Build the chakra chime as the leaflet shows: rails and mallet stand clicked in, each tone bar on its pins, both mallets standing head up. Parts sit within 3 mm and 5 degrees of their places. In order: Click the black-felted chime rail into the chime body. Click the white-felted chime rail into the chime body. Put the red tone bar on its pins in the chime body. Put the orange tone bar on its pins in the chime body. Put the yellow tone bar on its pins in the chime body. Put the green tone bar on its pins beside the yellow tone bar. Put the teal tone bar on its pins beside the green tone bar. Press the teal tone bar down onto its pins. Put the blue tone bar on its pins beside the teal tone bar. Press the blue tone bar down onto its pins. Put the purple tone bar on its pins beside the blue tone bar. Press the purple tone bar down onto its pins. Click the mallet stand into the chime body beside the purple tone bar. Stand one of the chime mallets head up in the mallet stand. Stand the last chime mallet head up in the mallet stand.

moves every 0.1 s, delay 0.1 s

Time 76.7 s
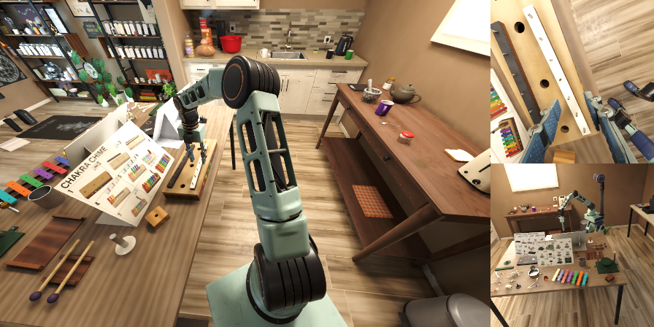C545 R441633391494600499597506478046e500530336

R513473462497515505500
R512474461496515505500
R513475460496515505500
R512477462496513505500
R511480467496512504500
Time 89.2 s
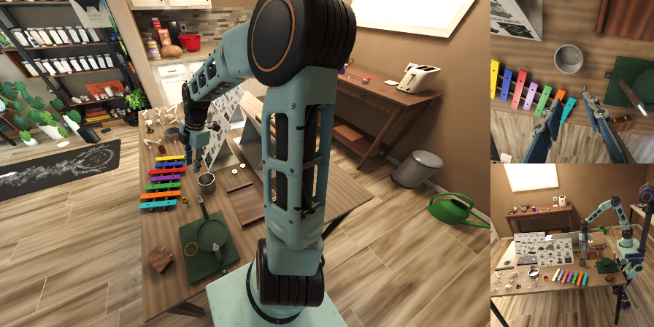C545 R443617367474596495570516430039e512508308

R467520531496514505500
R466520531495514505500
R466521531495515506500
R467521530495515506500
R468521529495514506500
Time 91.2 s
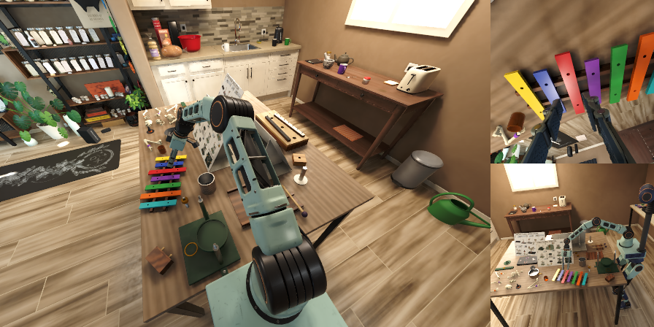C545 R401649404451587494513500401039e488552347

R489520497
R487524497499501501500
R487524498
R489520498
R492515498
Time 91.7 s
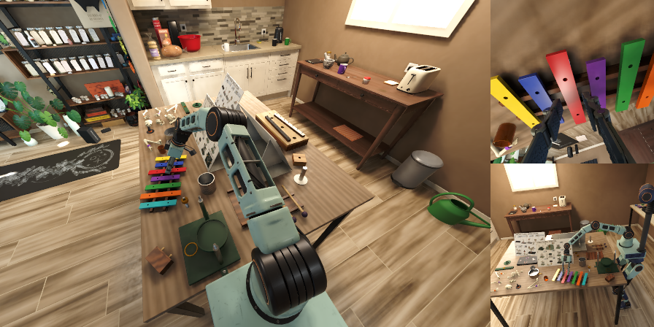C545 R394662402450586493512499401039e483562349

R495509499501500500500
R497505500
hold
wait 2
R500500500500500500461
hold
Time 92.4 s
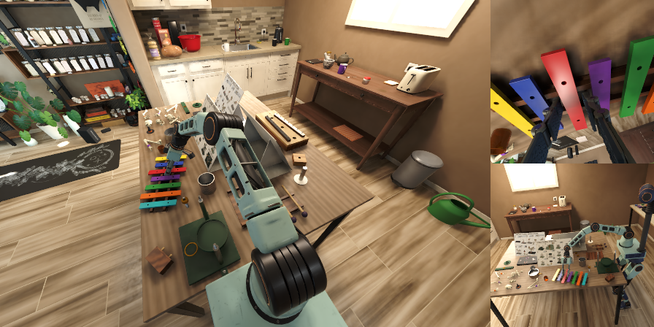C545 R393664402450586494512500401039e482564349

hold
hold
hold
hold
hold
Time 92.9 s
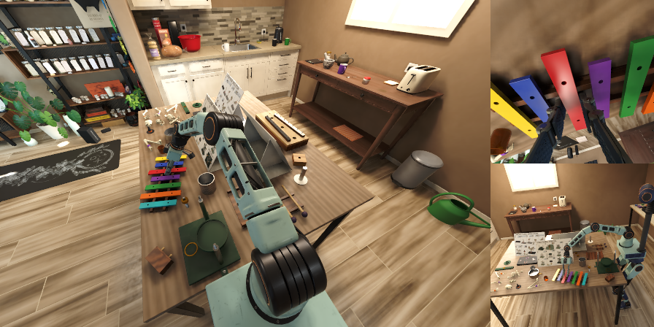C545 R393664402450586494512500401027e482564349

hold
R502496500
R504491500499501499500
R505483499498504499500
R506477497498506498500
R505472494497509495500
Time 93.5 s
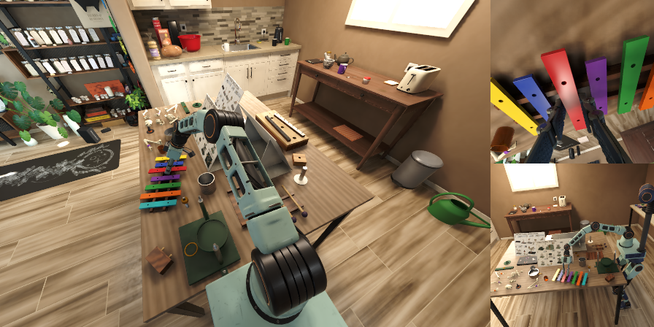C545 R395659401451587494508498400027e483558347

R502468489495512494500
R498469484494514494500
R494472480494514494500
R490476476495515493500
R488479473495515493500
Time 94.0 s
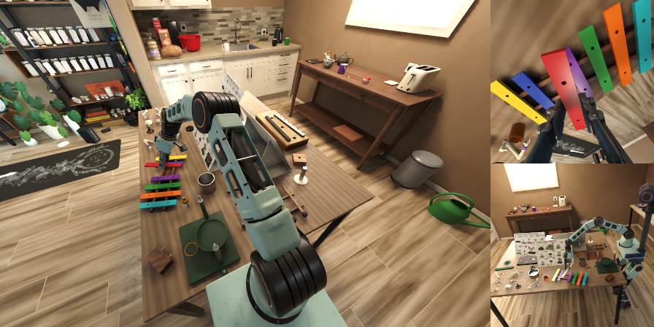C545 R394644394460591497483489402027e477543336

R487481471495516494500
R486484471496516494500
R487488474497513494500
R488491478497511495500
R491493484498509497500
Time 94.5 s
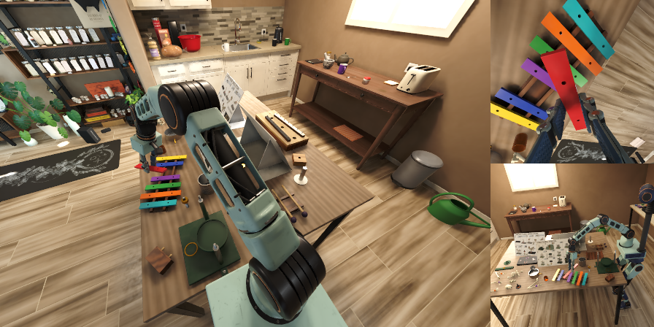C545 R387635380469595500457486411027e470536326

R494496489499506498500
R497498495
hold
hold
hold
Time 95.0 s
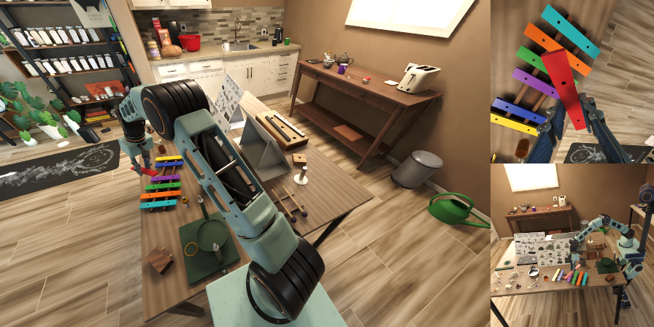C545 R384633375473596501448486415027e466534321

hold
B500497500
B500493500
B500488500
B500483500
B500478500
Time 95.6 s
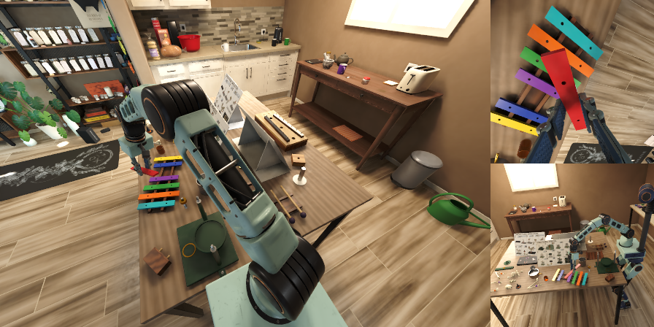C545 R384634375473596501448486415027e467534322

B499475501
B499472501
B500468500
B500466500
B500465500
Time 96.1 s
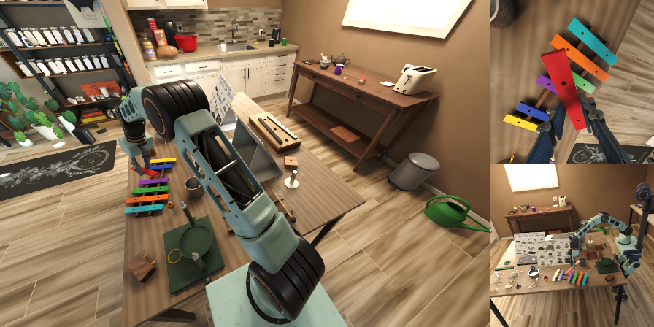C545 R384634375473596501448486415027e468534322

B499464501
B499464501
B500465500
B500465500
B500467501
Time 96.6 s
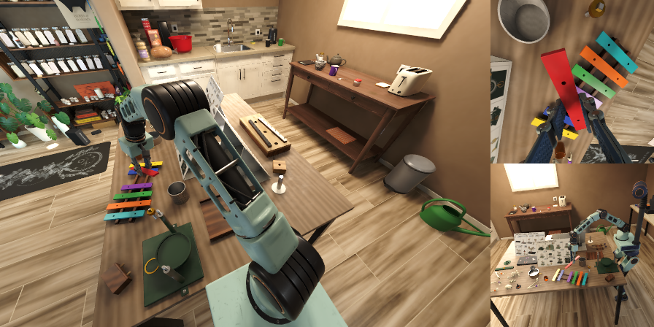C545 R384633375473596501449486415027e466534321

B499470501
B499473500
B500477500
B500481500
B500485500
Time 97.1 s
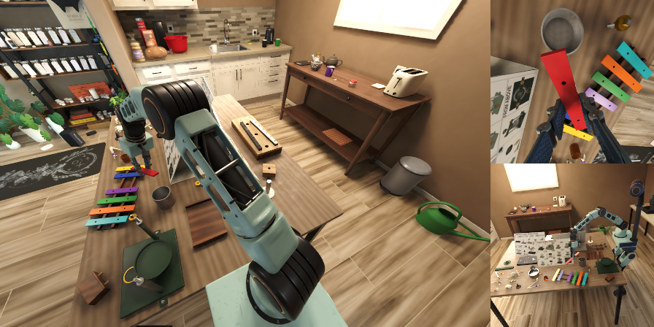C545 R384633375473596501449486415027e466534321

B500490500
B500495500
hold
hold
R501493500500502499500
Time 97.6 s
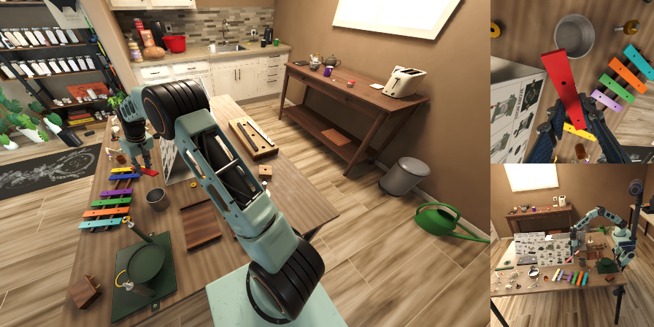C545 R384633375473596501449486415027e466534321

R501485501499504499500
R503474501499507498500
R504464502499509497500
R507455503499511496500
R512451505498514495500
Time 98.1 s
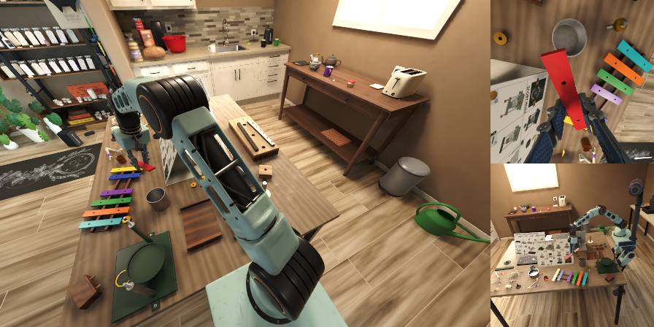C545 R385623376476597502440487421027e467532318

R516450507498515495500
R521453509499514495500
R526456513499514496500
R531460515499515496500
R536466517499515495500
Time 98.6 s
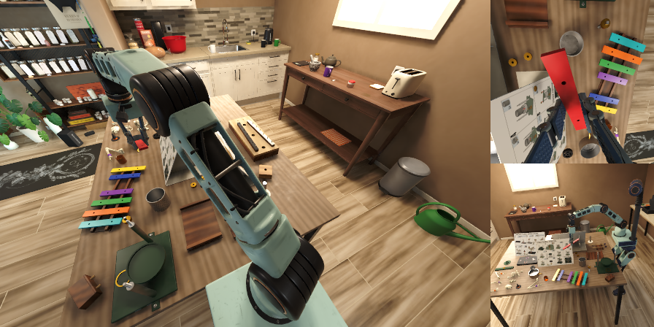C545 R395597380485599505420491440027e469527315

R539471518500515495500
R543476521500515495500
R546480522500515496500
R546485522501514496500
R548489522501514495500
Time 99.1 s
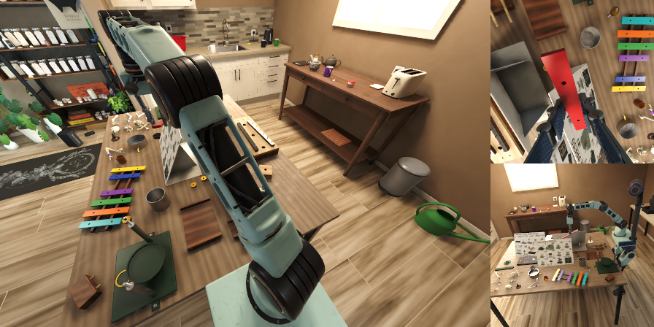C545 R420580392496600508405499469027e476524317

R548493523502515496500
R548495524502515496500
R549497523502515496500
R549499523502515496500
R549500524503515496500
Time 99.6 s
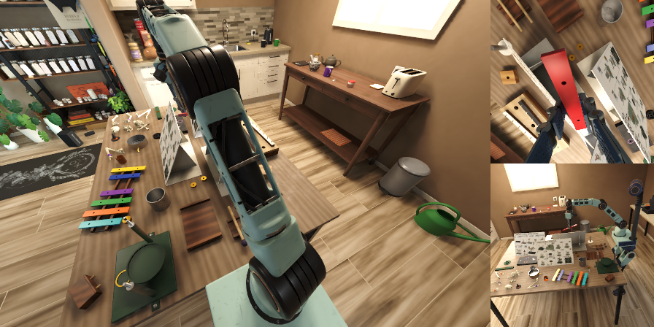C545 R444577403505599510400506493027e482522320

R548501524503514496500
R548503523503514496500
R548504523504514496500
R549506523504514496500
R548508523504515497500
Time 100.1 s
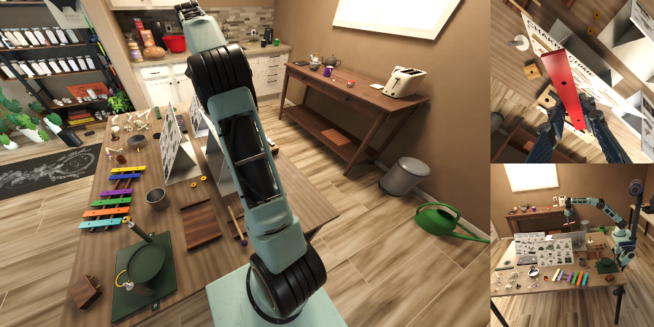C545 R471579416515598513403512522027e488523325

R546513523505515497500
R545516522505514496500
R544521521505514496500
R541526520506514497500
R537531518506513497500
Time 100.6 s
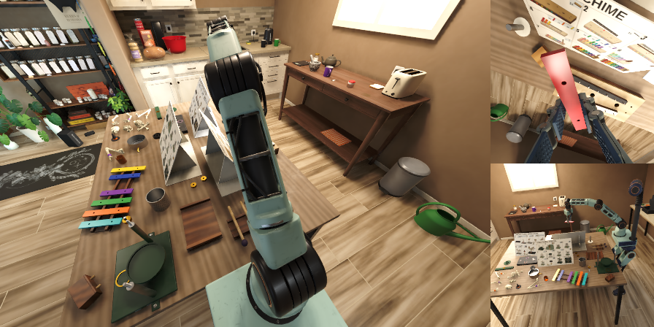C545 R497587429525596515414515549027e493528331

R535535517506513497500
R530540515507514497500
R526543513507514497500
R521546510507513497500
R517549509507513498500
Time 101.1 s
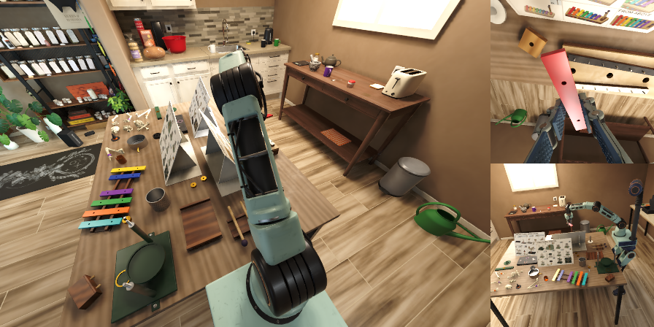C545 R517610438536592518433512573027e493536339

R512550507508513498500
R508551504508513498500
R505546503507511498500
R503539502506509498500
R501528501504507499500
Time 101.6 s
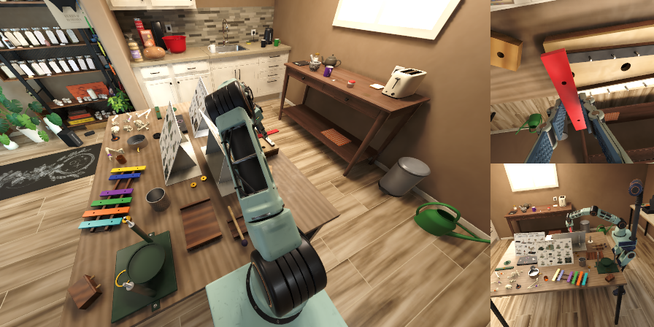C545 R523637441544587520453504588027e486548344

R500517500503504499500
R500508500
hold
hold
hold
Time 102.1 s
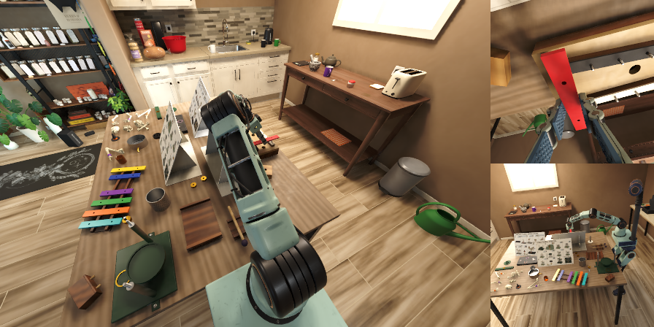C545 R523643441546586521457501590027e484550345

R500501500500501501500
R501504500
R501507500
R501509500500500501500
R501510500
R501510500
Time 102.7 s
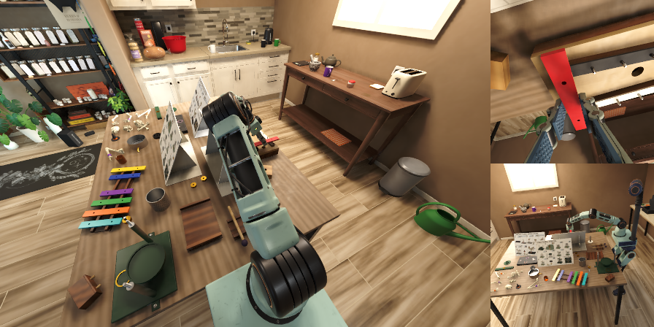C545 R524646441545587520458501591027e485552346

R500508500
R500505500
hold
hold
hold
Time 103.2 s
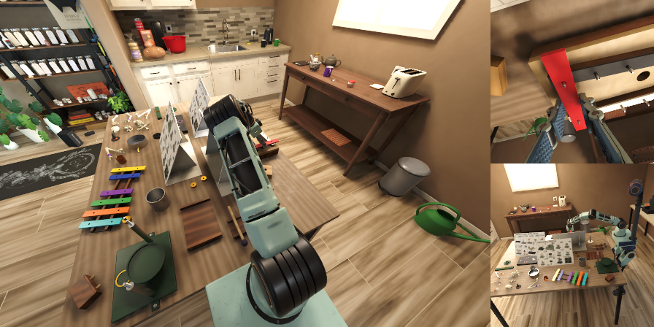C545 R524650441545587520458501591027e485553346

R500500500500500500510
R500500500500500500507
hold
hold
hold
R500496500
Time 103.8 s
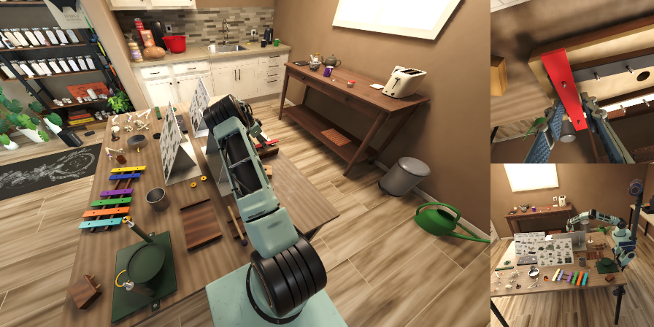C545 R524650441545587520458501591034e485553346

R500489500
R500478500498497500500
R500468500497494501500
R499459499495491502500
R498452498493488502500
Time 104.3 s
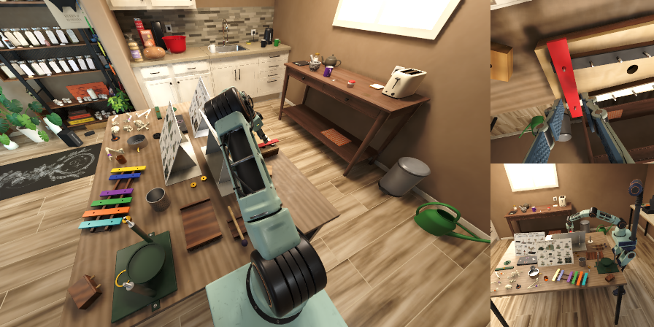C545 R524639441543588520453503588034e487548345

R497447498492486502500
R495447497492485503500
R492447495492484503500
R488449492492484503500
R483452489492484503500
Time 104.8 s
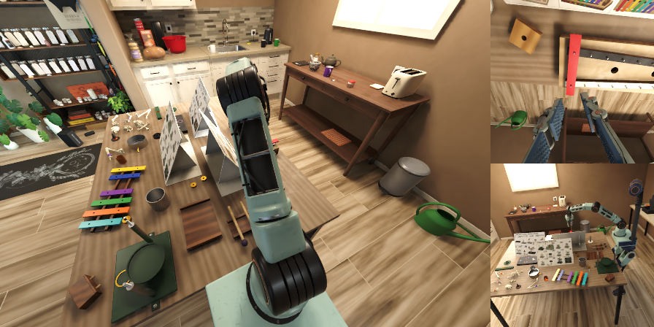C545 R520607438532593518427512567034e497534338

R478455487493484503500
R472461483494484503500
R466466480494484503500
R461475476494483503500
R458483474494483504500
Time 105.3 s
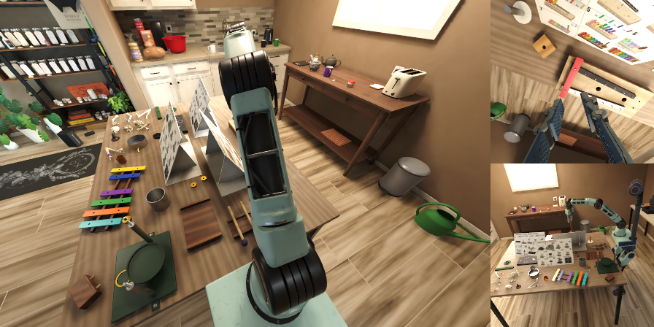C545 R503587429521597516409513539034e498525330

R456491473494483504500
R455498473495483504500
R455505473496484504500
R454508472496483504500
R454511472496483504500
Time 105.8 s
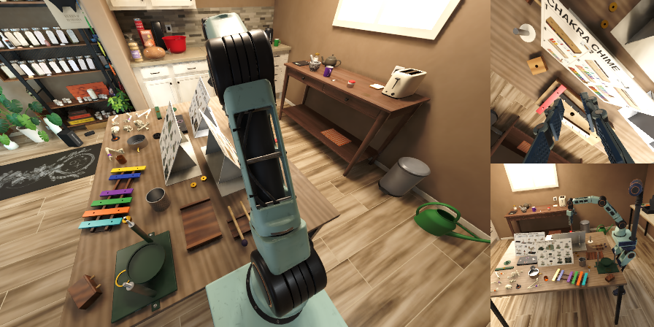C545 R481586415510599513401509511034e495518322

R455514473497483504500
R455516473497483505500
R455516473497483505500
R455516473498482505500
R456516473499483505500
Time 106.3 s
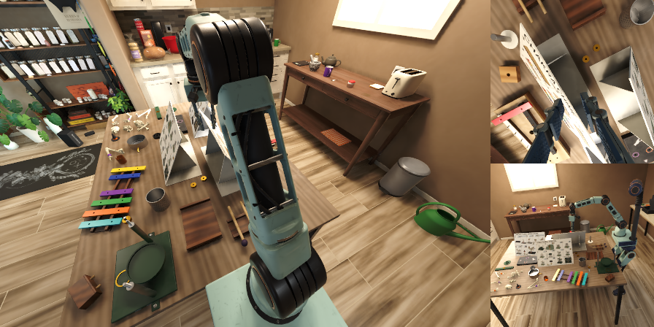C545 R453595399498600509404500473034e492514313

R456516473499483505500
R456517473499483505500
R455517473500483505500
R456516474500483505500
R456516473501482506500
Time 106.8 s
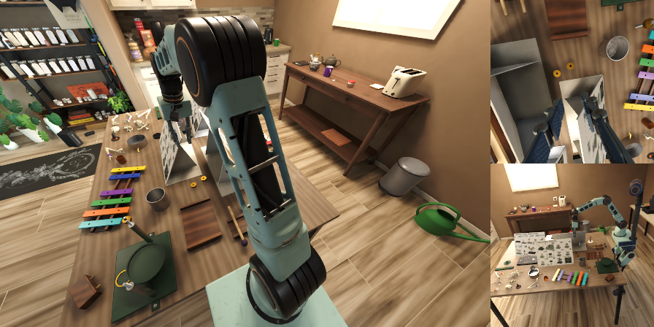C545 R429604384486599506418492444034e488514311

R456517473501482506500
R456517473501483506500
R455518473502483506500
R456517474503483506500
R456517474503483506500
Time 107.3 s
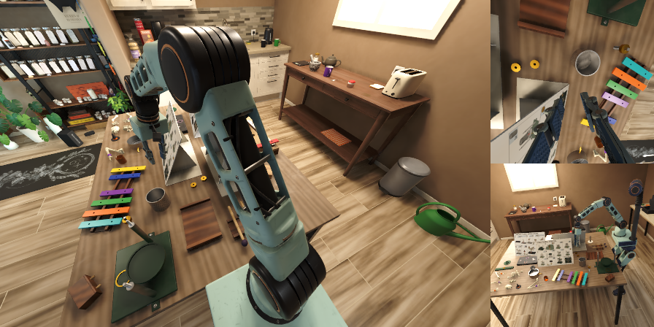C545 R404614369475597502442487419034e483516311

R457519474503484506500
R457520474503484507500e483510503
R457521474503484507500
R457522475504483507500
R458524477505484507500
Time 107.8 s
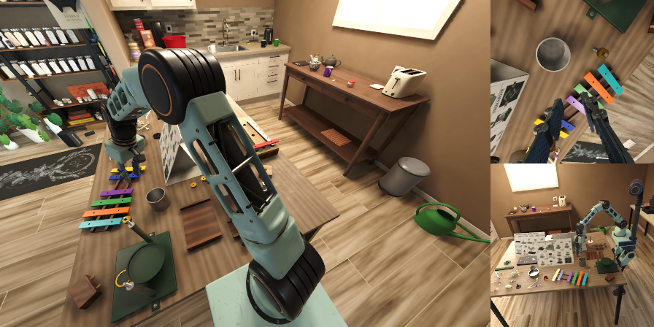C545 R380625354464593498472487405034e474523313

R459526478505484507500
R461530479506484507500
R464532481506485507500
R470531484505487507500
R476529489505489506500
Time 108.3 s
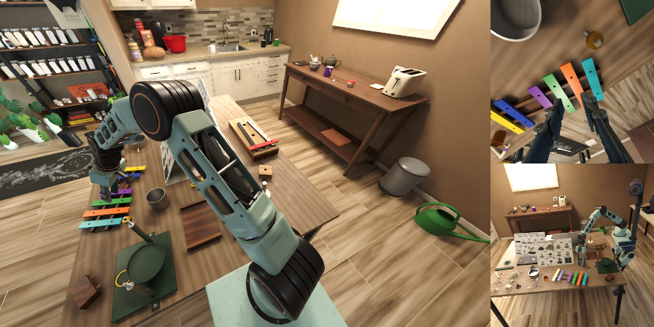C545 R361640344455589496499495400034e465532317

R484522494504492505500
R491515497502495503500
R496507500501498502500
hold
R501500500500500500500
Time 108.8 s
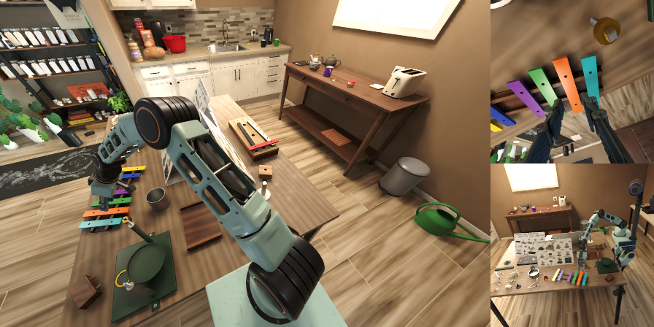C545 R355649341450586495511500401034e460541321

hold
R500500500500500500504
R498504500
R495508500
R492515500500499499500
R489520500
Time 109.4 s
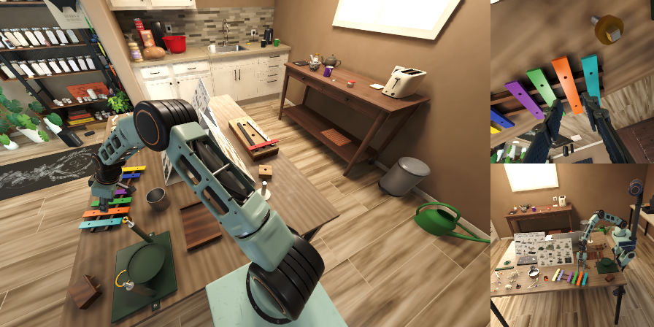C545 R353651341450586494511500401038e459542322

R487523499
R487523499
R489519500
R491514499
R495508499
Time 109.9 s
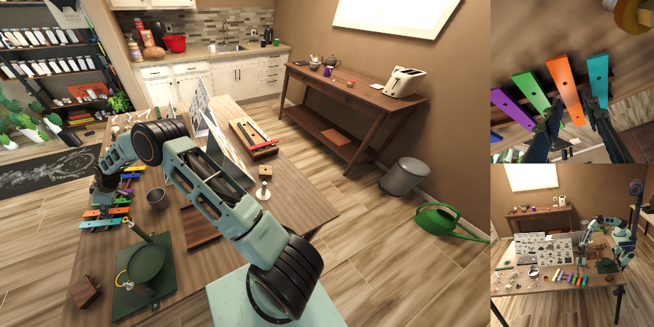C545 R347663341451587494512500401038e452553322

R498505500
R499502500
hold
hold
hold
R500500500500500500462
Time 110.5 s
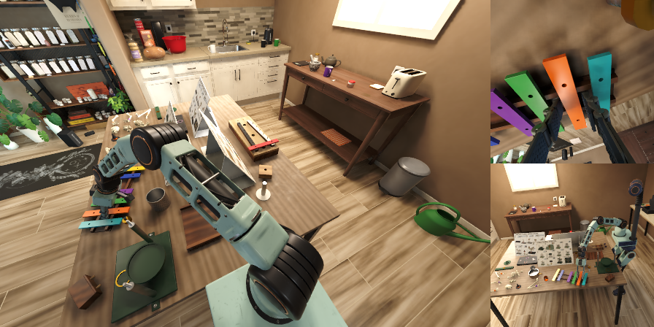C545 R346664341451587494512500401038e451556322

hold
hold
hold
hold
hold
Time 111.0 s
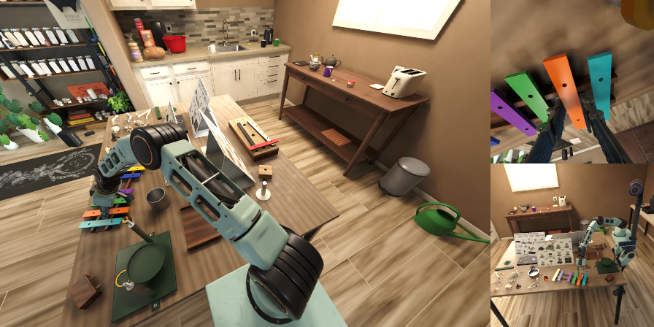C545 R346664341451587494512500401027e451556322

hold
hold
R502495500
R505489501499501500500
R508478502499503499500
R511469502498505497500
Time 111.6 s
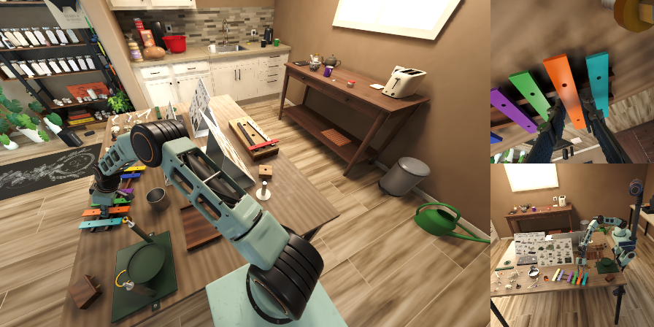C545 R348660341451587494509499400027e453551321

R513460501497508496500
R515453501496511495500
R517449501495512494500
R518448502495513494500
R521449503495513494500
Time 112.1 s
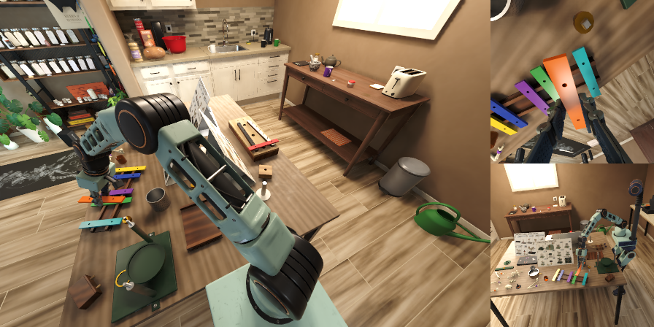C545 R356635342458591497489492401027e459534313

R523450502495513494500
R525452502496514494500
R528454503496514494500
R532456504496514495500
R535458505496514495500
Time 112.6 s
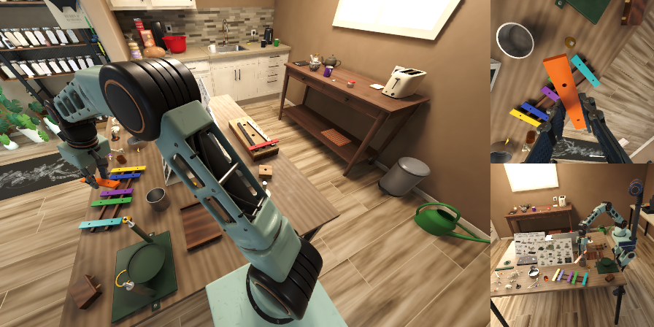C545 R371609344466594500462486408027e470520304

R538462505497514494500
R540466505497514494500
R544470506497514494500
R548474507498514495500
R550479506498514495500
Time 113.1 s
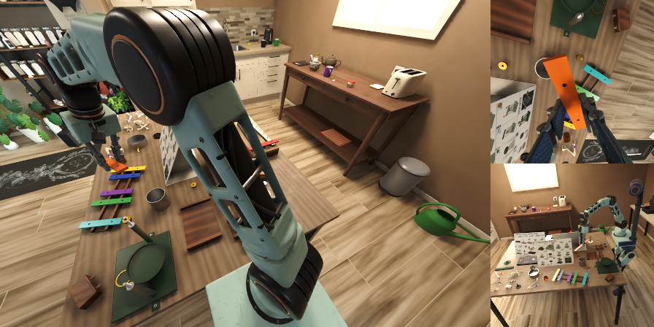C545 R394591347476597503438487423027e483509296

R551483506498514494500
R553488508498514494500
R554491508498515495500
R555494509499515495500
R554496511500514495500
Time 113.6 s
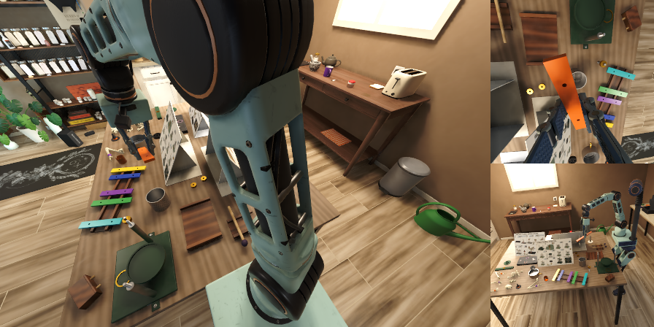C545 R423584350485599506418491443027e497503287

R552498513499514495500
R553498515499515495500
R551497519500515495500
R550497522501515495500
R548498525501514495500
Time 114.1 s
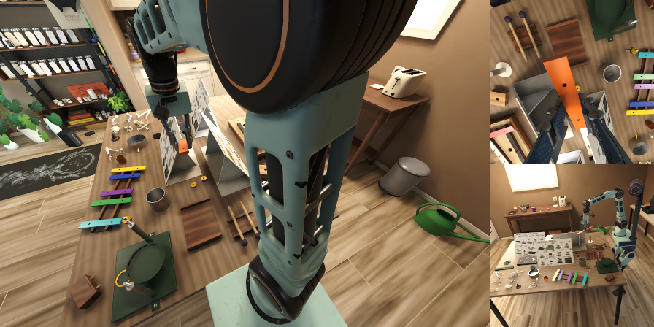C545 R452583359495600508405498468027e506500283

R546498528501514495500
R544498531502515496500
R542498534502515496500
R539497537502514496500
R536498539503514496500
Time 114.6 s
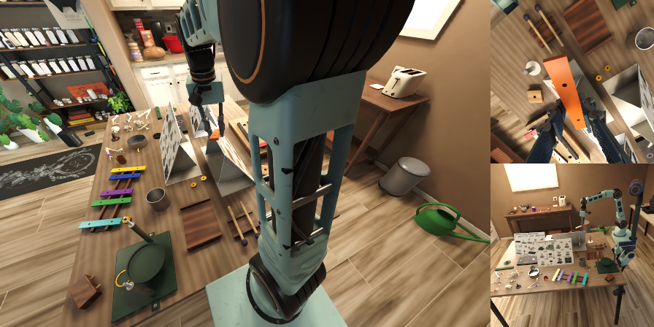C545 R473582375504599510400505493027e506501287

R534498542503515496500
R532498543503515496500
R530498545504514496500
R528499546505514497500
R526501548505514497500
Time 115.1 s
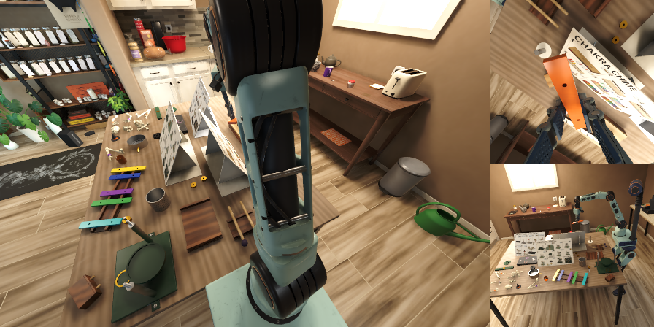C545 R493581401515598513404512524027e500508306

R524504548505514497500
R523507547505514497500
R522511546506514497500
R521518545506513497500
R520524543506514497500
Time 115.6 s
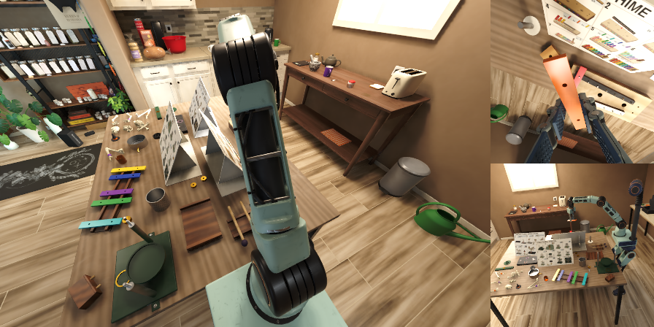C545 R505585425523596515413514547027e497520324

R518530539506514497500
R516535535507513497500
R514541530507513497500
R511545525507513498500
R509548520508513498500
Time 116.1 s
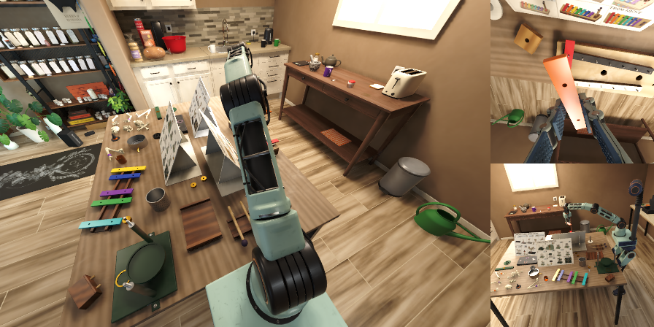C545 R515607445534593517431512572027e496543345

R507550516508513498500
R504551513508513497500
R503552509507513498500
R502546506507511498500
R501540503506509499500
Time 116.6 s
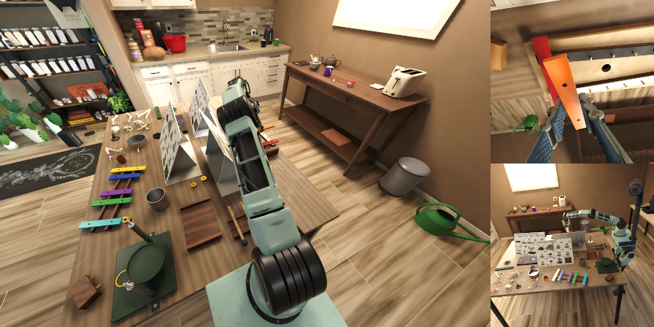C545 R519635451543588520452504587027e491558350

R500528502504506499500
R500518501503504499500
R499508500
hold
hold
